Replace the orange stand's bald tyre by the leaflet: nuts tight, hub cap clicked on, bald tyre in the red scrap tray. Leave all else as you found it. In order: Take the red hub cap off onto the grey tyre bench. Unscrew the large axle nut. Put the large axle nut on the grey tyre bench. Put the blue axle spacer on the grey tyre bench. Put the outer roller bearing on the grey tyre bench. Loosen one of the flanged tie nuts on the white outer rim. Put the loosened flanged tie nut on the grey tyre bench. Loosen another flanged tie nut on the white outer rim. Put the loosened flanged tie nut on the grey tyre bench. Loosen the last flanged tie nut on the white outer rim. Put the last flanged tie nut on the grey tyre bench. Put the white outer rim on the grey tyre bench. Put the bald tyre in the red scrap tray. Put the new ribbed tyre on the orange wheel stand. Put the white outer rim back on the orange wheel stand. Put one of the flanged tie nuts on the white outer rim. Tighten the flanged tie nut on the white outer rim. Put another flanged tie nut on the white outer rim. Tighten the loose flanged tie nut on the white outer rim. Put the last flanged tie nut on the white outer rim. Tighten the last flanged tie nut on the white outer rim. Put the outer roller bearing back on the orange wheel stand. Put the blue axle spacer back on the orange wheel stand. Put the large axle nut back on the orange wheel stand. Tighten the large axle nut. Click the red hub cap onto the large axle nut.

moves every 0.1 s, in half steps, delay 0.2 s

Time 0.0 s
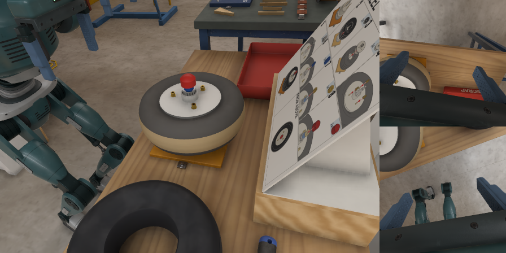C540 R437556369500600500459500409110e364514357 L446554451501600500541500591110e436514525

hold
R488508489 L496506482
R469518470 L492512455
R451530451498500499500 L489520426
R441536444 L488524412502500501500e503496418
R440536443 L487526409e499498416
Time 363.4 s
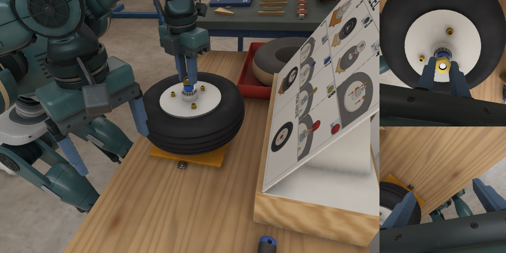C540 R462571323500600500426500433097e390530306 L490584393500600500555500417023e475530466

L500500500498616499500
L500500500500616500500
L500500500498616499500
L500500500498618499500
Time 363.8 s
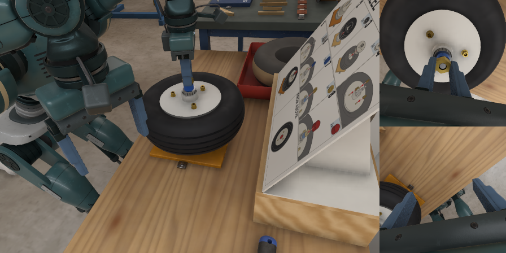C540 R462571323500600500426501433097e390530306 L490584393500600500485500401023e476532466

L500500500500616500500
L500500500500616500500
L500500500498616499500
L500500500498618499500
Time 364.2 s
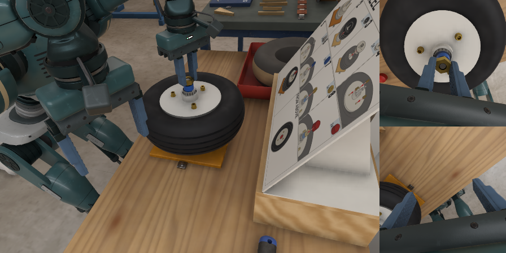C540 R462571323500600500426500433097e390530306 L490584393500600500411500454023e478537466

L500500500500618500500
L500500500500616500500
L500500500500616500500
L500500500500616500500e501506503
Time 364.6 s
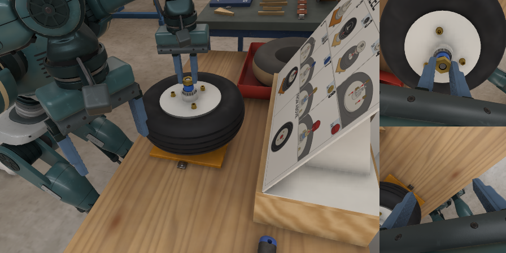C540 R462571323500600500426500433097e390530306 L490584393500600500403500525023e479539466

L500500500500616500500
L500500500500616500500
L500500500500616500500
L500500500500618500500
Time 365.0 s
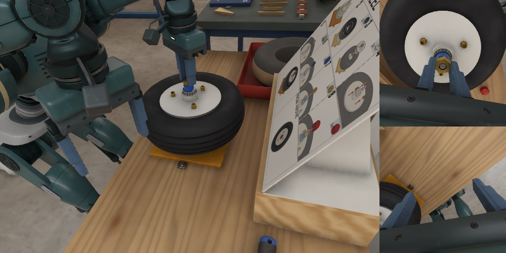C540 R462571323500600500426500433097e390530306 L490584393500600500453500588023e479541466

L500500500500618500500
L500500500500610500512
L500500500500568500500
L500500500500518500500
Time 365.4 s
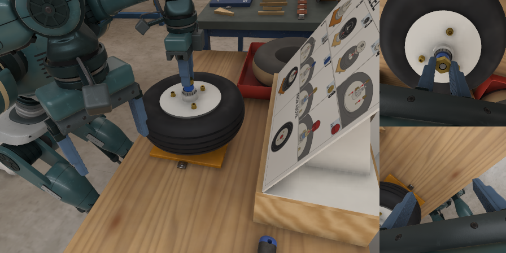C540 R462571323500600500426500433097e390530306 L490584393500600500534500594023e480544466

L500500500500458500500
L500500500500412500500
L500500500500388500500
L500500500500384500500e496484503
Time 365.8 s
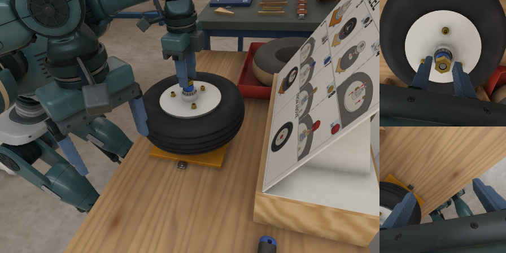C540 R462571323500600500426500433097e390530306 L490584393500600500534500594035e480545465

L500500500500384500500
L500498500500384500500
L500500500500384500500
L500500500500384500500
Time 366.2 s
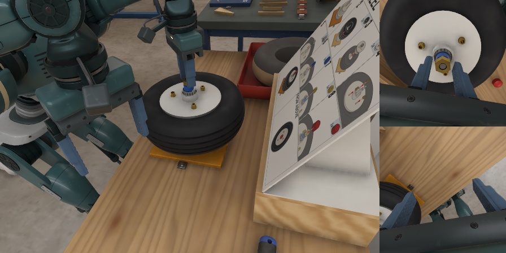C540 R462571323500600500426500433097e390530306 L490584393500600500454500589035e479542466

L500500500500384500500
L500500500500384500500
L500500500500384500500
L500500500500382500500
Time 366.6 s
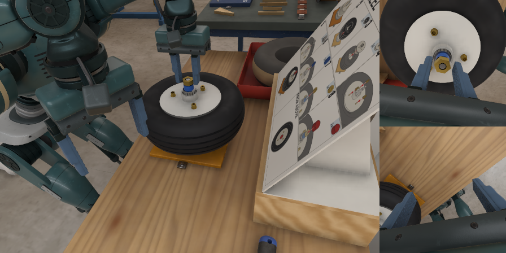C540 R462571323500600500426500433097e390530306 L490584393500600500403500525035e479540466

L500500500500382500500
L500500500500384500500e494480503
L500500500500384500500
L500498500500384500500
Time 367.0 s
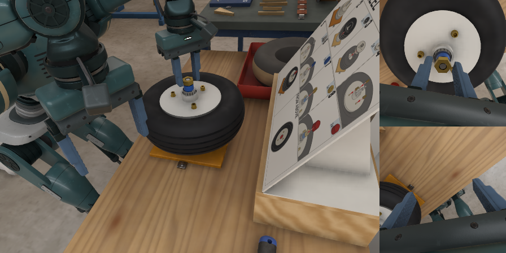C540 R462571323500600500426500433097e390530306 L490584393500600500417500444035e478537466

L500500500500384500500
L500500500500384500500
L500500500500384500500
L500500500500390500465
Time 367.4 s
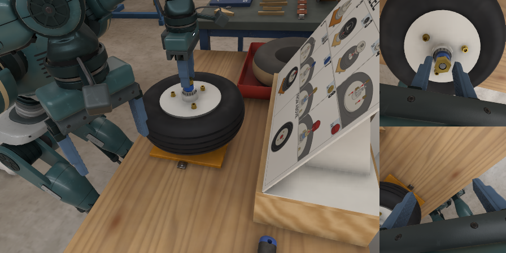C540 R462571323500600500426500433097e390530306 L490584393500600500485500401035e477533466

L500500500500430500500
L500500500500472500500
hold
hold
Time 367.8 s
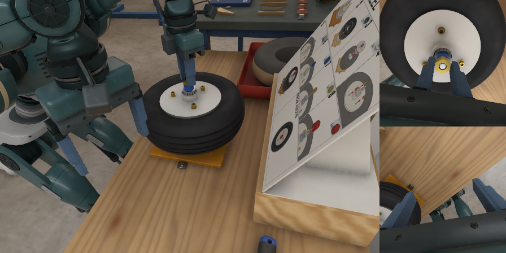C540 R462571323500600500426500433097e390530306 L490584393501600500546499411025e475531466

L500500500500524500500
L500500500500550500500
L500500500500580500500
L500500500500602500500
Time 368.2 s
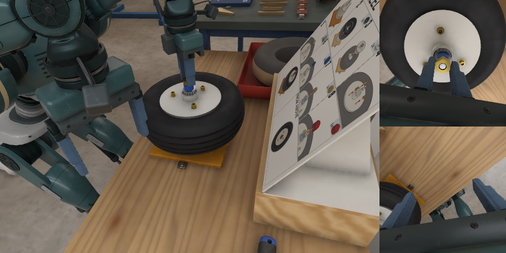C540 R462571323500600500426500433097e390530306 L490584393501600500531499405025e476531466

L500500500500614500500e504512500
L500500500500616500500
L500500500500616500500
L500500500500618500500
